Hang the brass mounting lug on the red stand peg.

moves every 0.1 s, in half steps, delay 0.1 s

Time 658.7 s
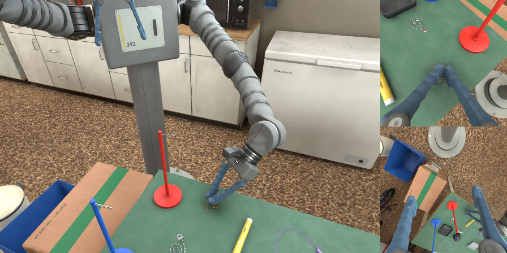C536 R444559449500600500593500536124e370519420 L510656371438574473463504593001e538589470

hold
hold
hold
hold
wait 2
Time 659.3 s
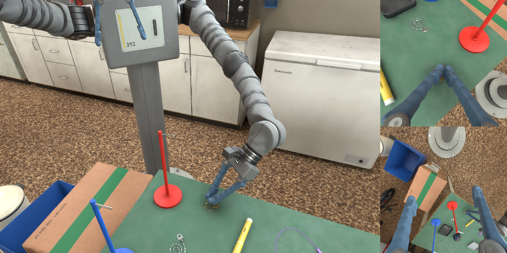C536 R444559449500600500593500536124e370519420 L510656371438574473463504593001e538589470

hold
R506506485499504496484 L502502500
R514514466500512492467 L502498500
R529526431498526481500 L502492500
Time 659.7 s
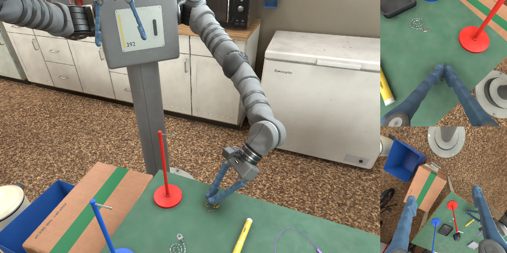C536 R445560447502600500594498534124e369520420 L510656371438574473463504593001e539589470

R540534403499540471460 L504482501
R545536383501550461460 L506464501
R544532379504554456460 L508444502500498500500
R541526380507556452475 L507420498501490504500
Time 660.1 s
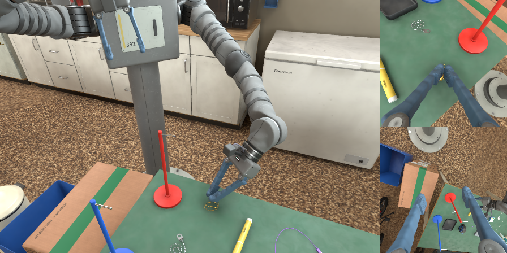C536 R452565430520598499598480509066e362532417 L511651371439574473463504593000e542588471

R539522382509558453475 L504404491502480511500e547494526
R538518386514558452500 L496404483504466519500
R535516387518556451481e460600503 L489412477504456528500
R535516391522554450500 L486426474505450532500
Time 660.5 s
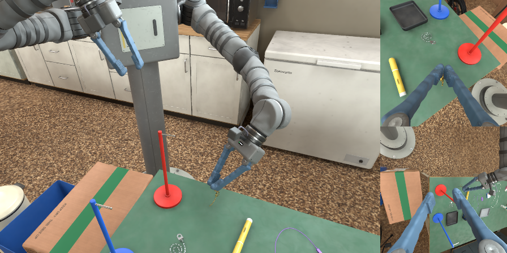C536 R459569411544589496587456476025e355547417 L510636369438570464448498586000e550588476

R535516391525554448500 L486432472504448536500
R536518393529552447500 L484438472503448538500
R536520395531548448500 L484440473502448542500
R536522395535546447500 L482444473502450544500
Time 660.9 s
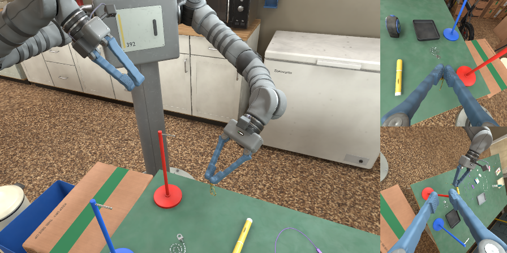C536 R465572393567574493560441446023e351563418 L508625364439558447427484566000e553594482

R537524398537542447500 L482444471504452544500
R541530399540540446500 L480444471503456546500
R543536399542536446500 L478442470503458548500
R547548400544532447500 L478440470500460549500
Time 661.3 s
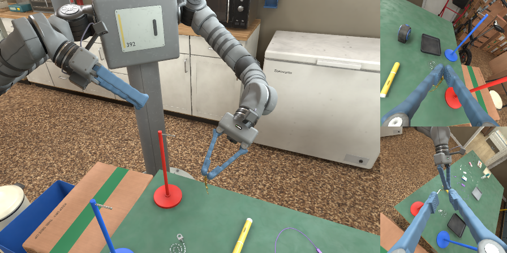C536 R471576376584554490527444422023e352579420 L505615360441544432419462545000e552601486

R550558403543528449500 L481436469500462549500
R557580409537522457500 L482438471499468545500
R563598417528516468500 L485442476499474539500
R562604439517510479500 L490456483499482529500
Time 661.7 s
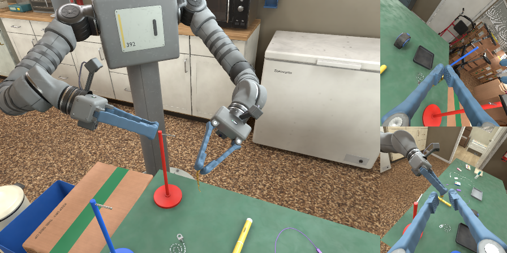C536 R480588361593534489504460408023e362594422 L502605355446529421424442530000e548607486

R555598460 L493468488500488518500
R540574479 L496482493
R527550490e533526508
R515528496
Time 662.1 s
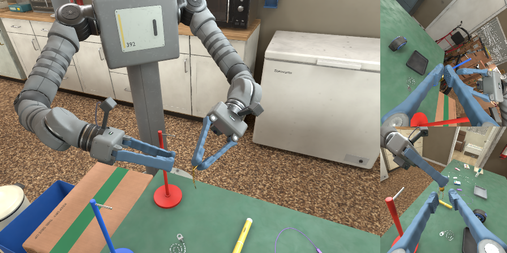C536 R488601356595530488500463407023e372601424 L501601353448525418428436526000e546608486

hold
hold
hold
hold
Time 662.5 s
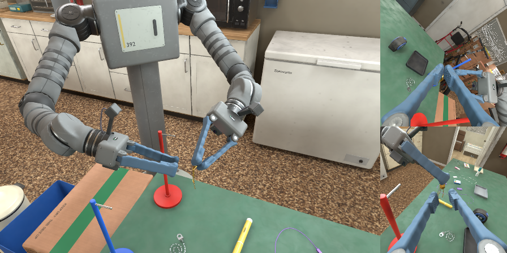C536 R489603355595530488500463407023e373602424 L501601353448525418428436526000e546608486

hold
hold
hold
hold
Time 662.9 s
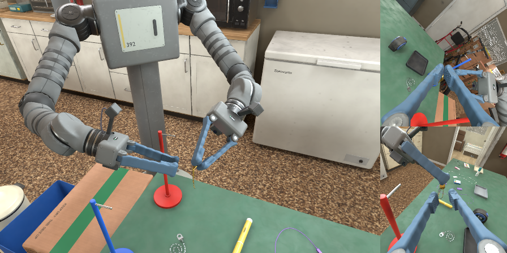C536 R489603355595530488500463407023e373602424 L501601353448525418428436526000e546608486

hold
hold
hold
hold
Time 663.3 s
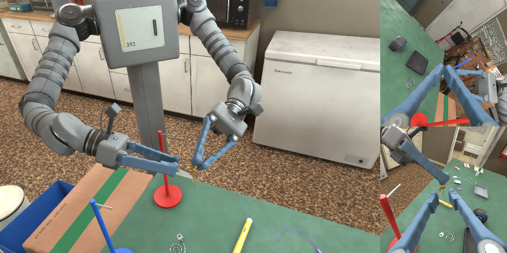C536 R489603355595530488500463407023e373602424 L501601353448525418428436526000e546608486

hold
hold
hold
hold
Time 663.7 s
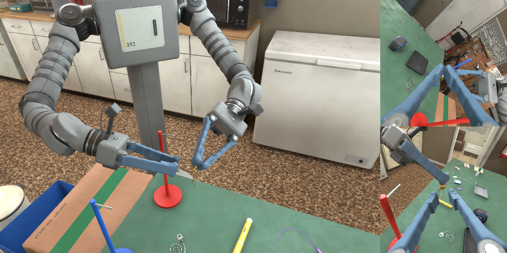C536 R489603355595530488500463407023e373602424 L501601353448525418428436526000e546608486

hold
hold
hold
hold
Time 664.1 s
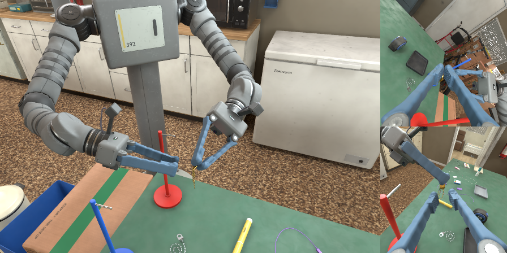C536 R489603355595530488500463407023e373602424 L501601353448525418428436526000e546608486

hold
hold
hold
hold
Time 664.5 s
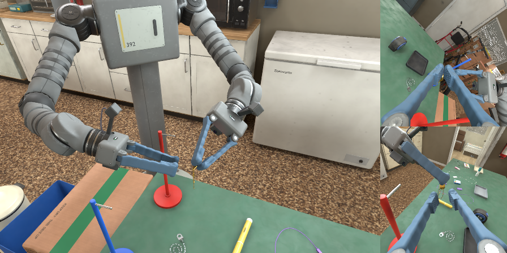C536 R489603355595530488500463407023e373602424 L501601353448525418428436526000e546608486

hold
hold
hold
hold
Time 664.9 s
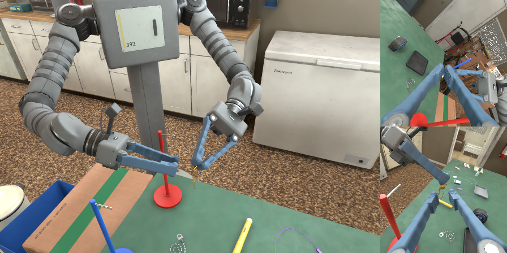C536 R489603355595530488500463407023e373602424 L501601353448525418428436526000e546608486

hold
hold
hold
hold
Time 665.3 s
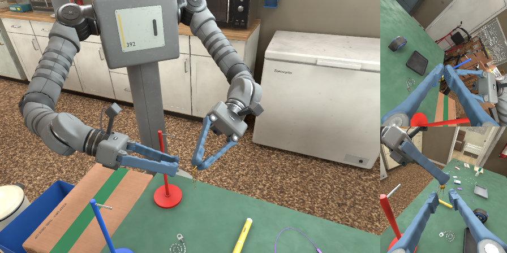C536 R489603355595530488500463407023e373602424 L501601353448525418428436526000e546608486

hold
hold
hold
hold
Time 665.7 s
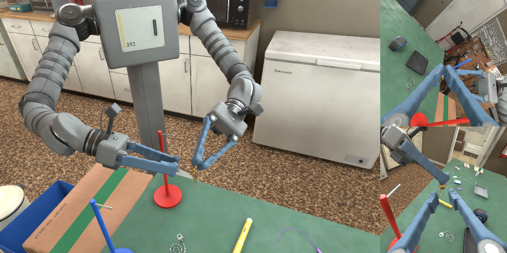C536 R489603355595530488500463407023e373602424 L501601353448525418428436526000e546608486

hold
hold
hold
hold
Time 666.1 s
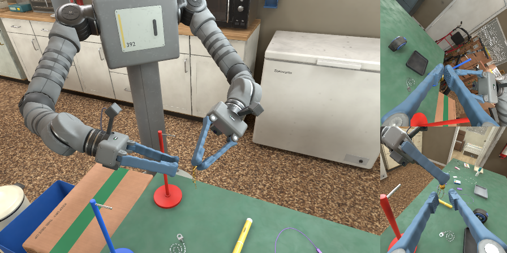C536 R489603355595530488500463407023e373602424 L501601353448525418428436526000e546608486

hold
hold
hold
hold
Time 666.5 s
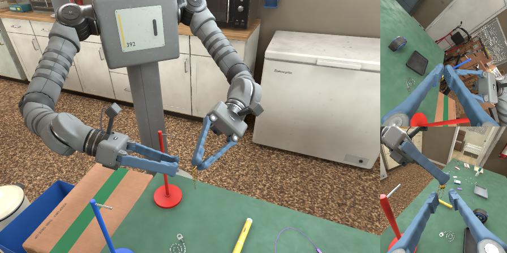C536 R489603355595530488500463407023e373602424 L501601353448525418428436526000e546608486

hold
hold
hold
hold
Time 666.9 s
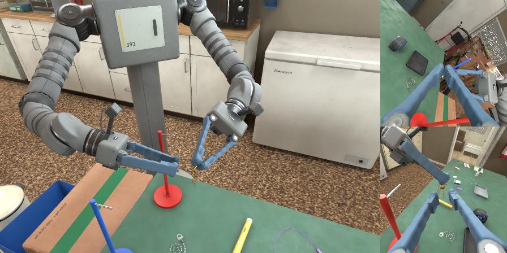C536 R489603355595530488500463407023e373602424 L501601353448525418428436526000e546608486

hold
hold
hold
hold
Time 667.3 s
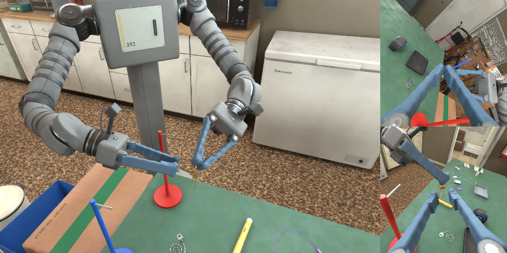C536 R489603355595530488500463407023e373602424 L501601353448525418428436526000e546608486

hold
hold
hold
hold
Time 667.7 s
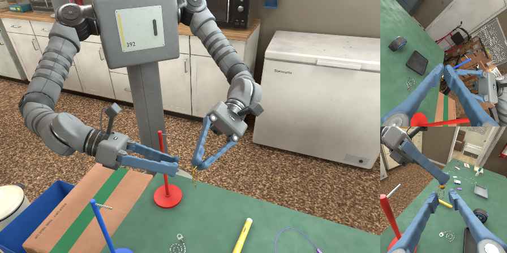C536 R489603355595530488500463407023e373602424 L501601353448525418428436526000e546608486

hold
hold
hold
hold
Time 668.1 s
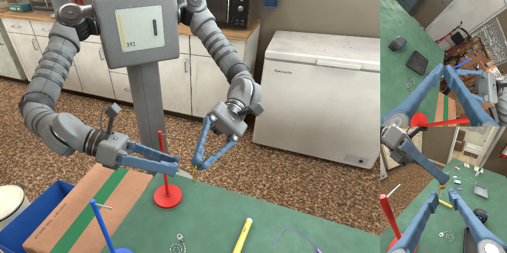C536 R489603355595530488500463407023e373602424 L501601353448525418428436526000e546608486

hold
hold
hold
hold
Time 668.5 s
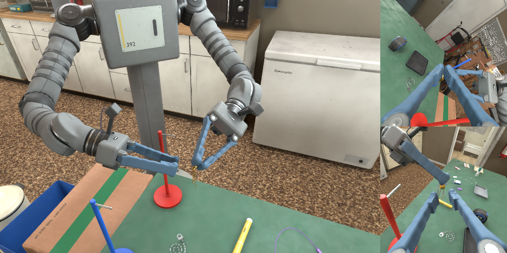C536 R489603355595530488500463407023e373602424 L501601353448525418428436526000e546608486

hold
hold
hold
hold
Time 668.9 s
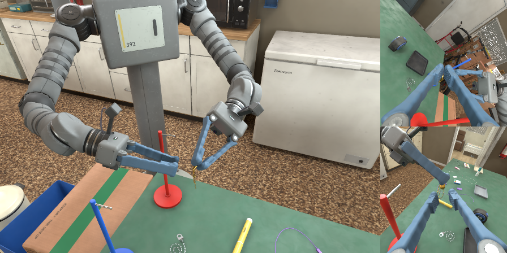C536 R489603355595530488500463407023e373602424 L501601353448525418428436526000e546608486

hold
hold
hold
hold
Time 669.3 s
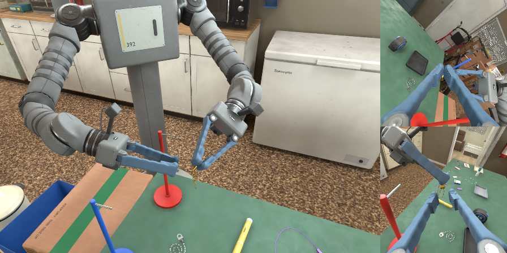C536 R489603355595530488500463407023e373602424 L501601353448525418428436526000e546608486

hold
hold
hold
hold
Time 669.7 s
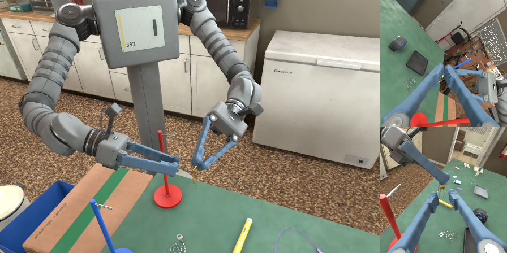C536 R489603355595530488500463407023e373602424 L501601353448525418428436526000e546608486

hold
hold
hold
hold
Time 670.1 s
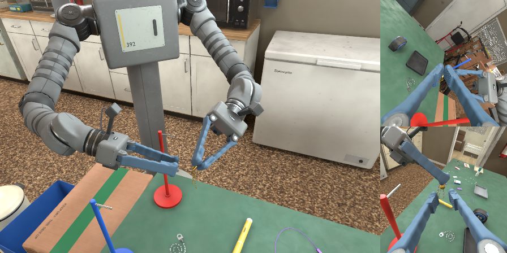C536 R489603355595530488500463407023e373602424 L501601353448525418428436526000e546608486

hold
hold
hold
hold
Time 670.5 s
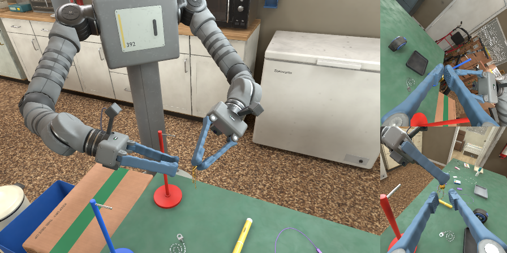C536 R489603355595530488500463407023e373602424 L501601353448525418428436526000e546608486

hold
hold
hold
hold
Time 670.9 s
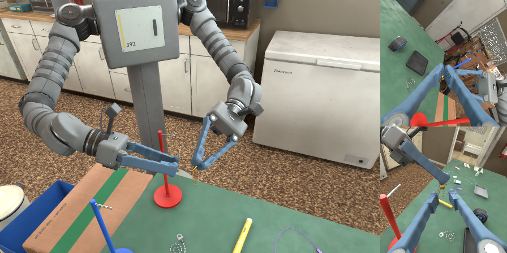C536 R489603355595530488500463407023e373602424 L501601353448525418428436526000e546608486

hold
hold
hold
hold
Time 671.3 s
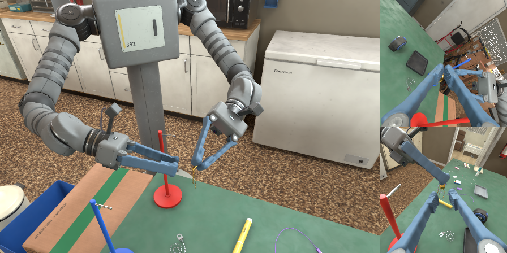C536 R489603355595530488500463407023e373602424 L501601353448525418428436526000e546608486

hold
hold
hold
hold
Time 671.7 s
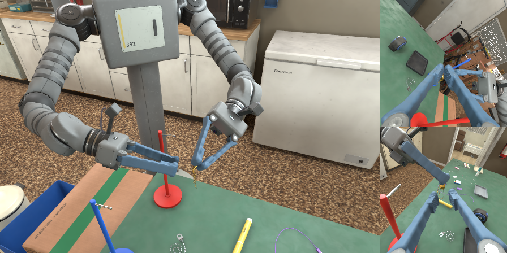C536 R489603355595530488500463407023e373602424 L501601353448525418428436526000e546608486

hold
hold
hold
hold
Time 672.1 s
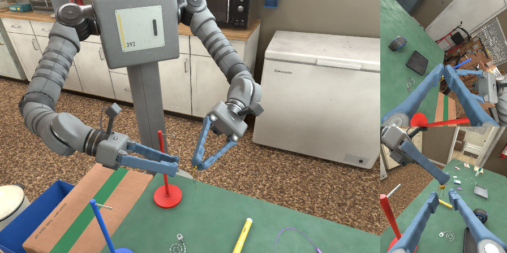C536 R489603355595530488500463407023e373602424 L501601353448525418428436526000e546608486

hold
hold
hold
hold
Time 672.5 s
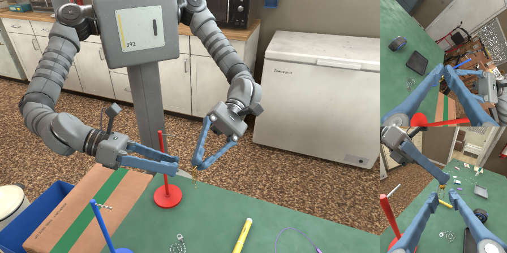C536 R489603355595530488500463407023e373602424 L501601353448525418428436526000e546608486

hold
hold
hold
hold
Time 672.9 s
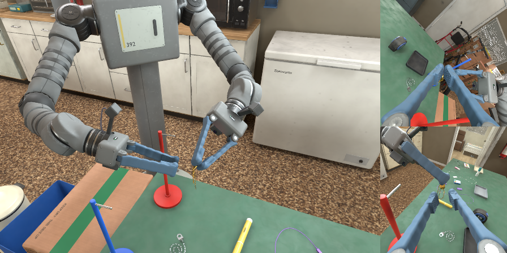C536 R489603355595530488500463407023e373602424 L501601353448525418428436526000e546608486

hold
hold
hold
hold
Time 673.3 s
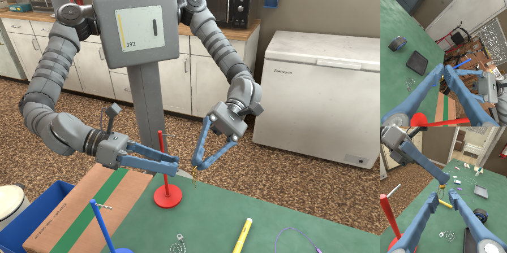C536 R489603355595530488500463407023e373602424 L501601353448525418428436526000e546608486

hold
hold
hold
hold
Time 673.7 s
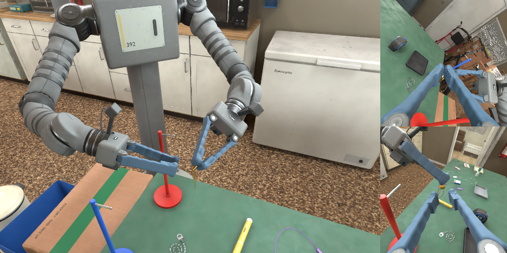C536 R489603355595530488500463407023e373602424 L501601353448525418428436526000e546608486

hold
hold
hold
hold
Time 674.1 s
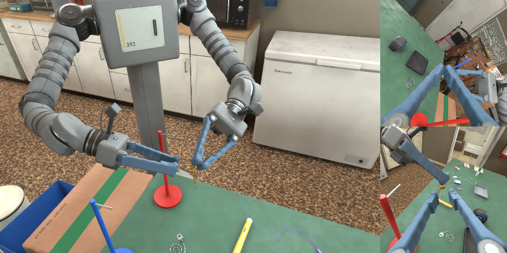C536 R489603355595530488500463407023e373602424 L501601353448525418428436526000e546608486

hold
hold
hold
hold
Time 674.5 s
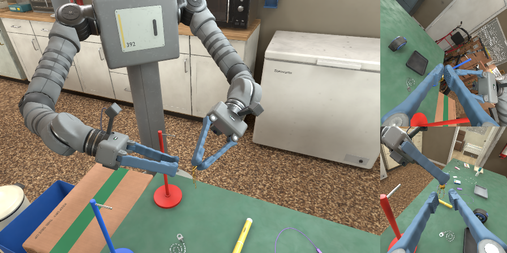C536 R489603355595530488500463407023e373602424 L501601353448525418428436526000e546608486

hold
hold
hold
hold
